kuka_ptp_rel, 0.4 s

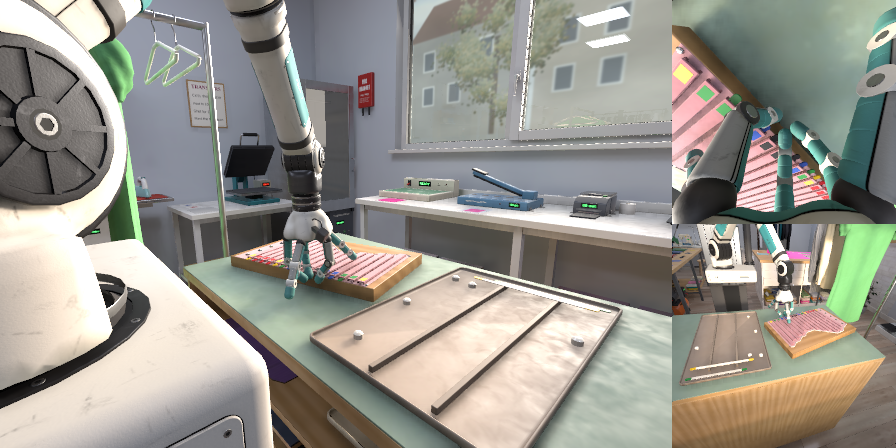R joints -37 36 104 -2 37 -67, 493 328 40, 5 2 -100, -28 96 0, 16, tips 0 -17 146, 113 -37 129, 10 13 147, -8 13 146, -112 -37 129. Torso joints 706. Base. Camera 100 -234 299, 62 75 -21, 77 -64 -2

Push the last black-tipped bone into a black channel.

PTP_REL {A1 1.00, A2 -3.62, A3 0.95, A4 -0.02, A5 2.79, A6 1.93}
GRIP(17.4)
SET_ring({ring_x -1.2, ring_y 0.6, ring_z 0.4})
